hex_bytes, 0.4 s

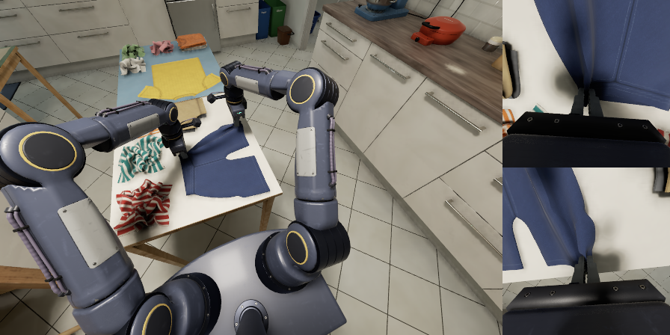R -65 564 603, -2 100 5, -34 -5 94, 4. L -270 588 449, -3 100 6, 34 7 -94, 8. Base. Head -23 57. Camera 1441, 0 84 55, 100 0 0

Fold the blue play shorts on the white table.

8086F964477A7F57FDFFF8018797238BA7FF7ECF5E800800800800800
